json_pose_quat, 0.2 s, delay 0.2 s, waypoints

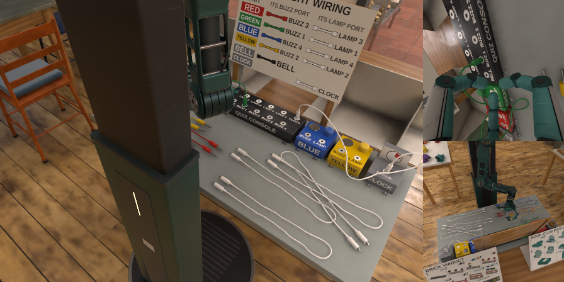R 335 90 102, 57 -9 -82, -53 72 -44, 23, tips 0 -20 136, 17 10 136, -17 10 136. Base. Camera -417 -411 781, 57 43 -70, 60 -80 1
{"arm": {"position": [0.335, 0.090, 0.102], "rotation": [0.260, -0.342, 0.891, -0.149], "gripper": 0.023, "thumb": [0.000, -0.020, 0.136], "index": [0.017, 0.010, 0.136], "middle": [-0.017, 0.010, 0.136]}, "base": [0.000, 0.000, 0.000]}

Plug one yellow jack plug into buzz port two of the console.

{"arm": {"position": [0.307, 0.123, 0.084], "rotation": [0.130, -0.515, 0.832, -0.158], "thumb": [0.000, -0.020, 0.137], "index": [0.017, 0.010, 0.137], "middle": [-0.017, 0.010, 0.137]}}
